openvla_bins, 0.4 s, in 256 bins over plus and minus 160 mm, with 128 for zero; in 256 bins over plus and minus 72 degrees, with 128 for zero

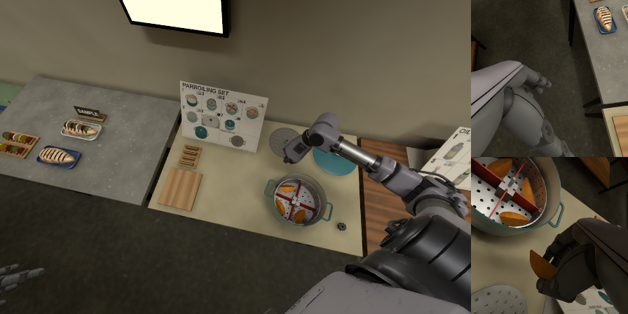R 246 -14 827, -1 -1 100, -61 79 1, 24, tips 15 27 124, 22 66 125, 5 66 125, -12 43 56, -28 41 51. L -468 256 420, 40 6 91, 90 -23 -38, 96, tips 15 12 123, 26 -105 124, 5 -106 125, -16 -106 122, -40 -102 103. Base. Head -35 66. Camera 933, 0 -41 -91

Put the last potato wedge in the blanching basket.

128 128 128 128 128 128 25 128 128 128 128 128 128 128 128 128 128 128 128 128 128 128 128 128 128 128 128 128 255 128 128 128 128 128 128 128 128 128 128 128 128 128 128 128 126 75 121 128 128
